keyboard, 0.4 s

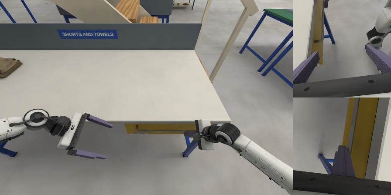R 223 638 278, -26 89 38, 0 -39 92, 0. L -177 524 201, 73 68 0, 0 0 -100, 128. Base. Head 0 49. Camera 1356, 0 76 65, 100 0 0

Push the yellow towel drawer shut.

R> w9
